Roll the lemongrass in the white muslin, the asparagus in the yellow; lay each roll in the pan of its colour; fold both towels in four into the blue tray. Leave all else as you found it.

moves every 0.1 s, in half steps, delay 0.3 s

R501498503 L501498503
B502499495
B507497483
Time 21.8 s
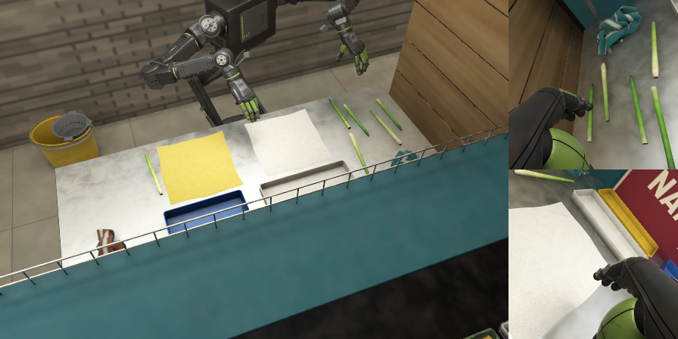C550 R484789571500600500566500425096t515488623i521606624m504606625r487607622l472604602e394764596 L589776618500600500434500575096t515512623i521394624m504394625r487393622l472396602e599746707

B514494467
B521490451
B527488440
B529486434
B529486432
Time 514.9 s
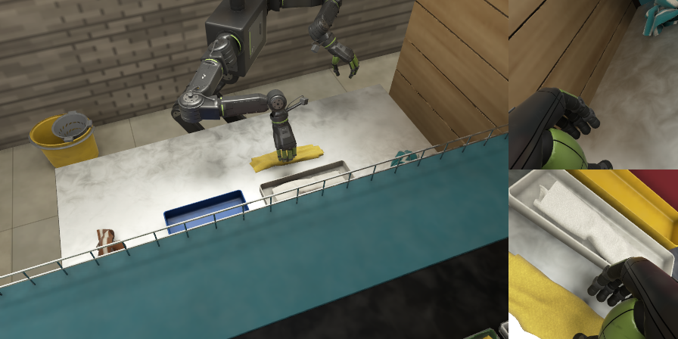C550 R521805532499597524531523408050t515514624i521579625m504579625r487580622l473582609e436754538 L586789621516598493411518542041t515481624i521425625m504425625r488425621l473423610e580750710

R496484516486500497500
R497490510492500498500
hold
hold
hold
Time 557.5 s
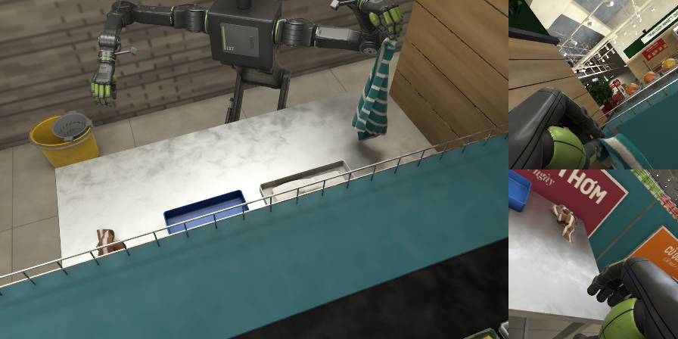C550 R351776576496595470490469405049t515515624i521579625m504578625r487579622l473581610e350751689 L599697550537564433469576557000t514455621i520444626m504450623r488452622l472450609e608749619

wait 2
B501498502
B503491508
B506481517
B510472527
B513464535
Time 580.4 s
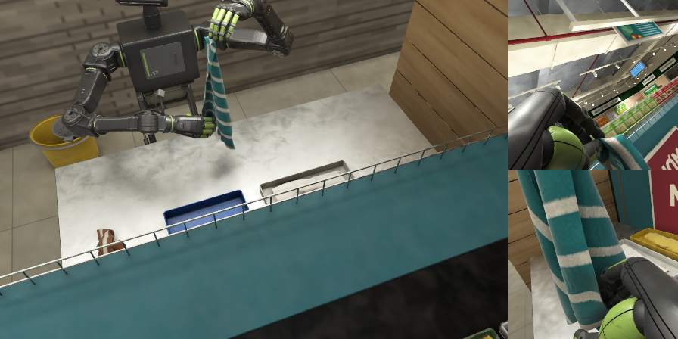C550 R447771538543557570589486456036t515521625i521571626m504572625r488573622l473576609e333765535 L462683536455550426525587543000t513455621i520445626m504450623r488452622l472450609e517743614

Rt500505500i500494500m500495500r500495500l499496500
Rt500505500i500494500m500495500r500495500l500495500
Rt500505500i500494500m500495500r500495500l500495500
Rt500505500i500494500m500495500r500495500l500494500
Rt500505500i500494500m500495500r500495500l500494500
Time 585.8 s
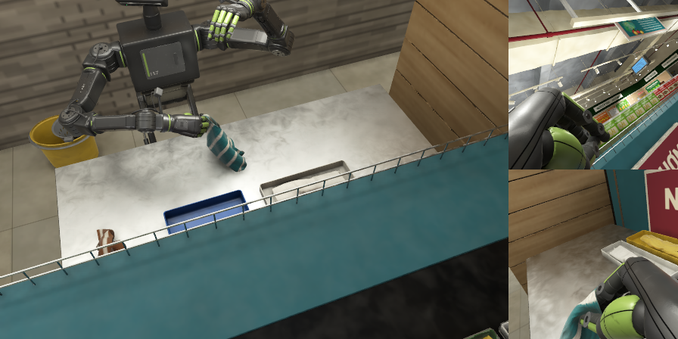C550 R445770538545559567587485454000t515539625i521549625m505549626r488547622l472549610e331764535 L462685537458551425524586545000t515452616i527448626m504453624r488449622l472447609e518743615

R454474497478520502500 L497536514509474496500t498507502i498500500
R455474495478518502500 L497536514509474496500t502502502i498502499
R455472495478518502500 L500536513510474498500t503500502i498501499
R455474495479518505500 L500534513510474498500t503497500i499502499m500502499
R456474497479520505500 L500534513508472497500t503487496i499506498m501504498
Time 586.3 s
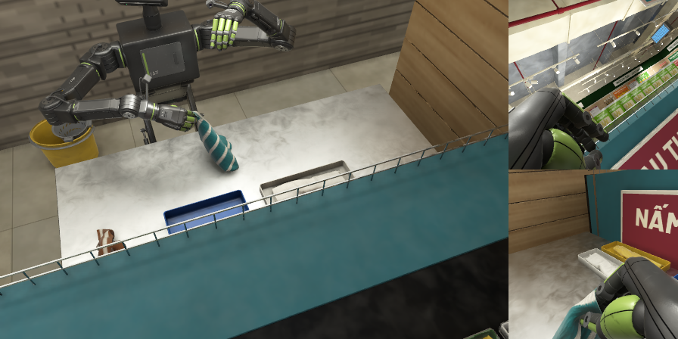C550 R435764536554570547580476444000t515539625i521549625m505549626r488547622l472549610e317753538 L463695540478557421515582555003t509467620i524449626m504450625r488449622l472447609e520742622

R458474498479520505500 L498534512508474497500t504478492i498510496m501507497
R457474496479520505500 L498536512510474498500m501505497
R457474496481520506500 L500534513509474500500t502492498i498502499m500502499
R459474497481520506500 L500534513509474500500t501502501i498497501m500500499
R461474498481520506500 L500534513509474500500t500508503i498495502m500499501
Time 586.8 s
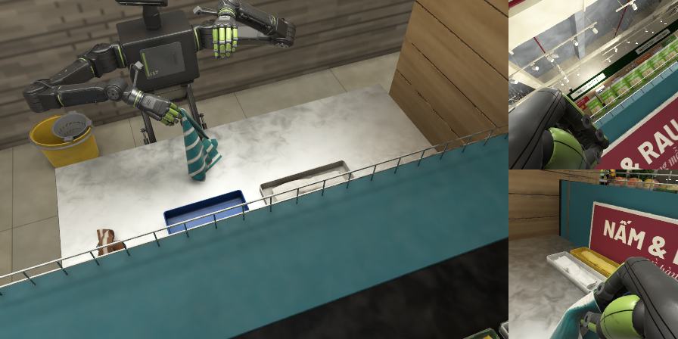C550 R423758533557579522570468436000t515539625i521550625m505549625r488547622l472549610e305744545 L464705543498564423502577564000t513458619i524457623m504452624r488449622l472447609e520740623

R459476497480522508500 L501536512511474501500
R461476498482522509500e481478519 L499534511509474500500
R461476498482520509500e483476520 L500532513509474500500t501495499i499503499m500502499
R461476498482520509500 L500534513508476502500t503484494i499509496m500505497
R462478496485522508500 L501532512507476504500t504477490i498512494m500506496e485476485
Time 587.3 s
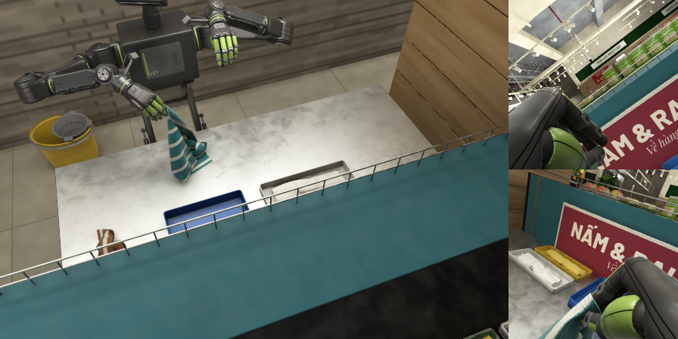C550 R412752531554584497559459430000t515540625i521550625m505548625r488547622l472549610e297739550 L465715546515570430485571569000t513464622i522451625m504450625r488449622l472447609e518736619

R463476497485522508500 L501532512510474503500t503485494i498508496m500504497e487466491
R463476497482522509500 L502532513510474503500t501496499i498502499m500501499e482464491
R463476497484522510500 L501532512507476504500t501507502i498497501m501499500e482468491
R463476497484522510500 L502534510507476504500t501508502i499497501m501499501e481466493
R465478498484522510500 L502534510507476504500e479458498
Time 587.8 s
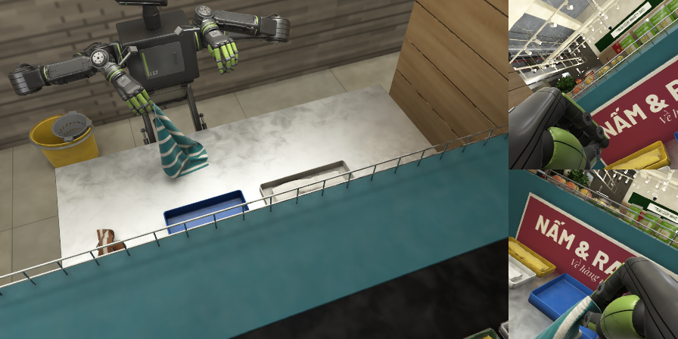C550 R401746529545585474547452426000t515540625i521550626m505548625r488547622l472549610e293734555 L466725549529576441467565568000t513457620i523454624m504452624r488449622l472447609e514730615

R468480497486522510500 L502530510507478504500t501503501i500500501e478452507
R470480498488520510500 L502526510507480504500t501490497i499506498m500503499e477448510
R474484498489516508500 L503522511504482505500t503479492i499512495m500506497e479456509
R480486499493512505500 L503516508503486504500t503480492i498512495m500506497e484468505
R488492501495508504500 L502510505504492502500t502491497i498505498m500502499e487482502
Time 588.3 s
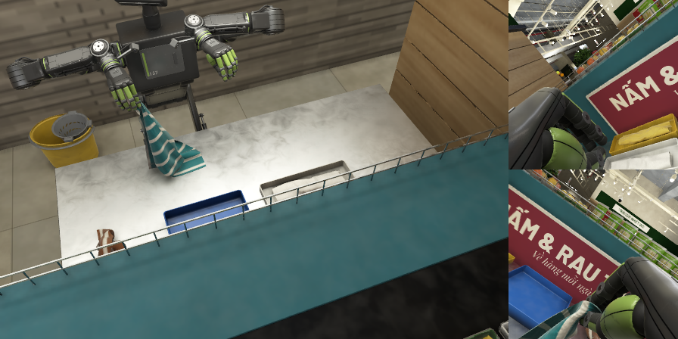C550 R391740526530583454537445425000t516540625i521550626m505548625r488547622l472549610e293730557 L467734551537580453450560563000t514464622i522451625m504451625r488449622l472447609e509720614

Lt501501501i497498501m500499500
Lt500507502i498495502m500498501
Lm500499500
hold
Lt501495499i500503499m500502499
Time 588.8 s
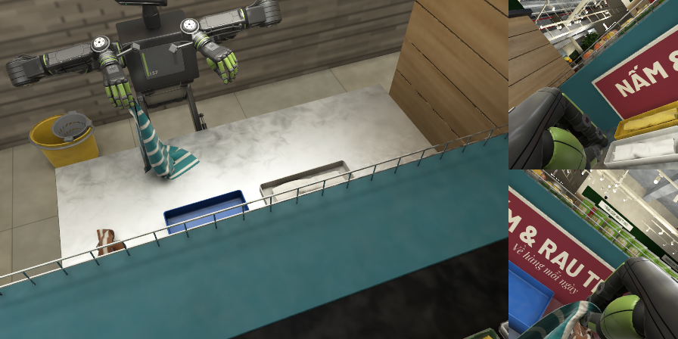C550 R387738526523582448533443425000t516540625i521550626m505548625r488547622l472549610e293728558 L467738553540582459444557560000t513459621i522453625m504451625r488449622l472447609e506713615

Lt503484494i499509496m501504498
Lt504478491i498513494m501506497
Lt503485494i498509496m500504498
Lt501496498i499503498m500502499
Lt500505501i499499500m500499500
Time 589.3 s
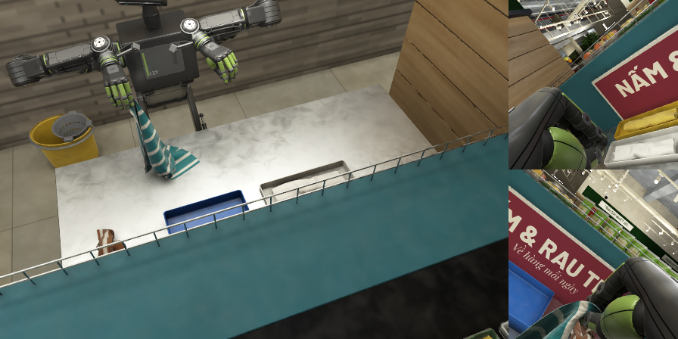C550 R387738526523582448533443425000t516540625i521550626m505548625r488547622l472549610e293728558 L467738552540582459444557560000t514458621i522453624m505452624r488449622l472447609e506713615

Lt500507502i499498501m500499501
R501496503
R503498504 L503498504t501502501i500501500
R503498504 Lt502489496i499507497m500503498
Lt503479491i499512494m500506496
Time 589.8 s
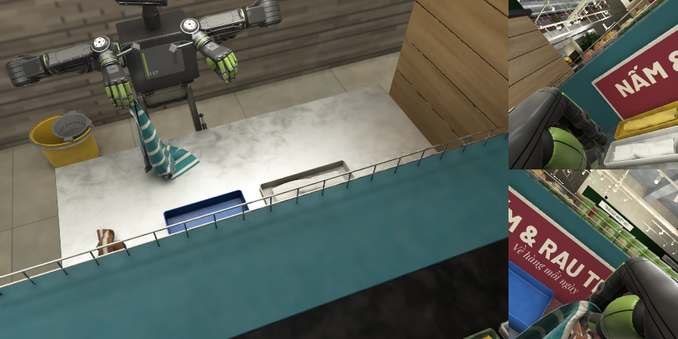C550 R387738526523582448533443425000t516540625i521550626m505548625r488547622l472549610e293728558 L467738552540582459444557560000t514463622i522450625m504451625r488449622l472447609e506713615

Lt503479491i498511494
Lt502491497i498505498m501502499
Lt501501500i498500500m501500500
R503492504498500499500 L497504501498502504500t501502501i499500500m500499501l500499500
R506486501 L494512499500506509500t500504502i499496501m500495501r500496500l500496500e506502510
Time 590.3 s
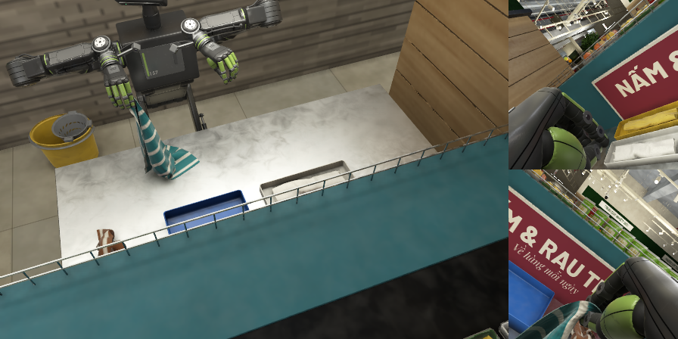C550 R388738526523582448533443425000t516540625i521550626m505548625r488547622l472549610e293727558 L468738553539582459444557560000t514456620i523454624m503453624r488449622l472447609e506713616

R511478501496500498500 L488520496500512513500t500507503i500490502m500492501r500493500l500494500e511502517
R513472500495500497500 L485526494499516520500i501490502m500492501l500494500e515504524
R518468500493500496500 L482534491500520525500t500507501i500490500m500492500r500493500l500493500e520516522
R519464499493502496500 L479540489501522528500t501503500i499496499m500496500r500497500l500497500e527532514
R519462499493502496500 L477542488501522528500t501505500i499494499m500494500r500494500l500494500
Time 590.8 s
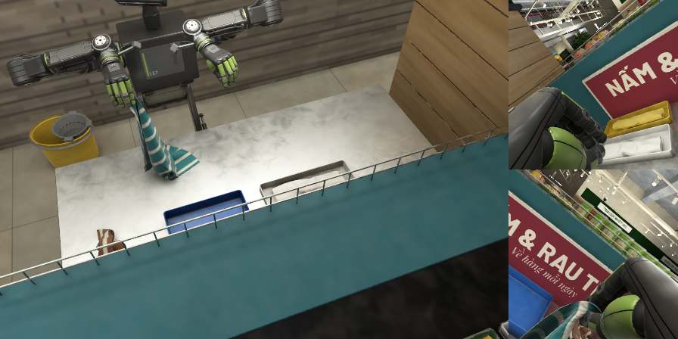C550 R389735525524581446532441426000t516540625i521550626m505548625r488547622l472549610e295726557 L465741551531585456444553563003t514463623i522445626m504446625r488444622l472442609e507714617

R521462499492500498500 L478540486501520528500t501503501i499497500m500496500r500497500l500497500
R519464499492500498500 L478542486500520530500t501505501i499495500m500494500r500494500l500494500
R519462499493500496500 L477544488500520530500t500503501i500498500m500497500r500497500l500497500
R519462499493500496500 L477542488500518530500t500506500i500494500m500494500r500494500l500494500
R519464499493500496500 L475542487502518530500t500502500i500498500m500498500r500498500l500498500
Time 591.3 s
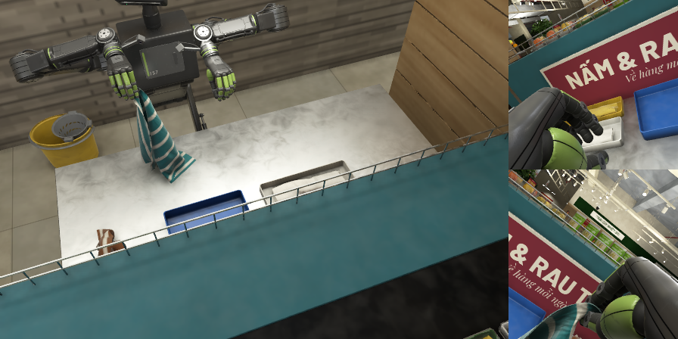C550 R394726524526577441530436430000t516540625i521550626m505548625r488547622l472549610e300721555 L458752547500589455445538575019t515470624i521436626m504437625r488437622l472435609e513721621

R517464498493500496500 L476544485504516531500t500506500i500494500m500494500r500494500l500494500
R517462498493500496500 L476544485504516531500t500502500i500499500m500498500r500498500l500498500
R519462499493500496500 L474546484504516531500t500507500i500493500m500493500r500493500l500493500
R519464499493500496500 L474546484504514531500t500502500i500499500m500499500r500499500l500499500
R517466498492500498500 L476544485505512530500t500507500i500493500m500493500r500493500l500493500
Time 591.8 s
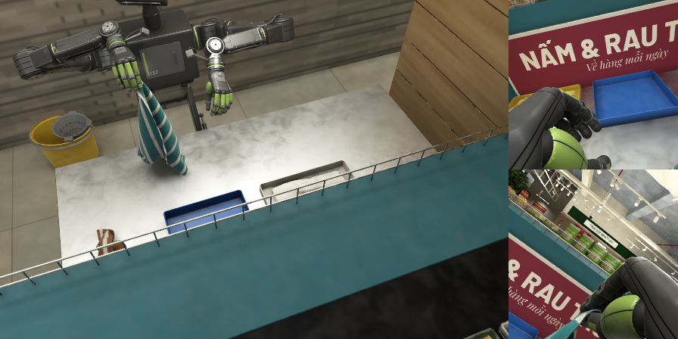C550 R400715523528572436528430434000t516540625i521550626m505548625r488547622l472549610e306716554 L450766543464585460451519585033t515477624i521429626m504429625r488429622l472427609e520737624

R514468498494500499500 L478540486504512527500t500502500i500499500m500499500r500499500l501499500
R512472499495500497500 L481534488504510522500t500506500i500494500m500494500r500494500l501494500
R509478500 L484526492504506518500
R504486500 L490514497502502513500
hold
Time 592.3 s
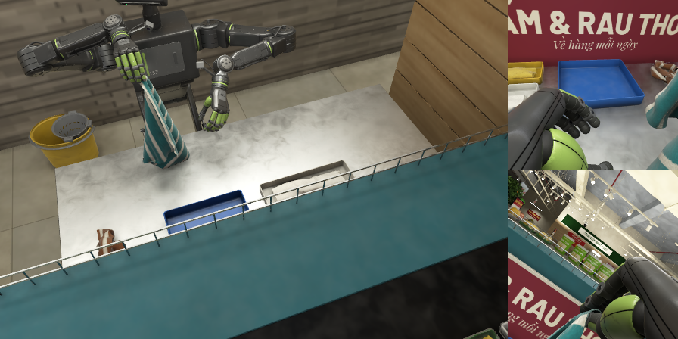C550 R405707521529568433527427438000t516540625i521550626m505548625r488547622l472549610e310713554 L443776539441574469458504590044t515483624i521424626m504424625r488423622l472421610e522746624

hold
hold
hold
hold
hold
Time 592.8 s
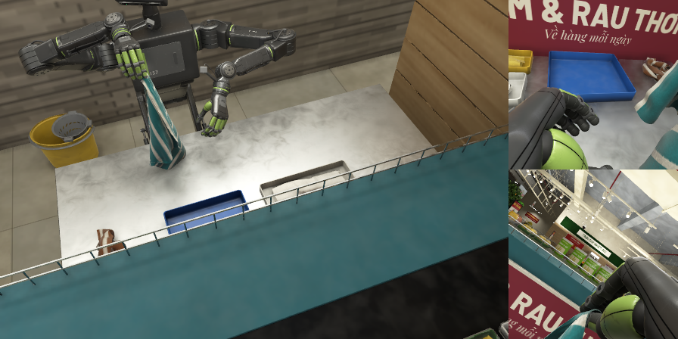C550 R406705521530567432526426438000t516540625i521550626m505548625r488547622l472549610e312712554 L442779538435570471459500591052t514486624i521420626m504420625r488419622l473417610e522749624

hold
hold
R496498503 L496498500e499492497
hold
hold
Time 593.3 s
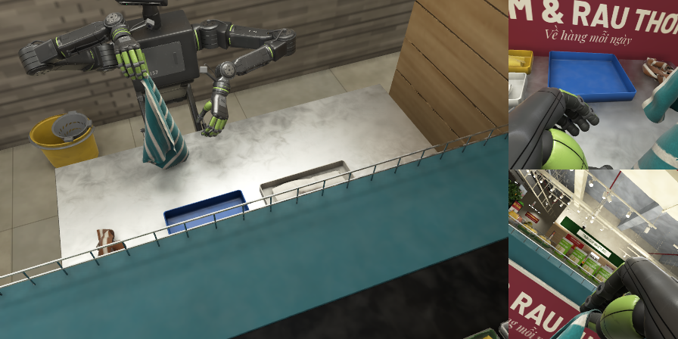C550 R406705521530567432526426438000t516540625i521550626m505548625r488547622l472549610e312712554 L442779538435570471459500591052t514486624i521420626m504420625r488419622l473417610e522749624

hold
hold
hold
hold
hold
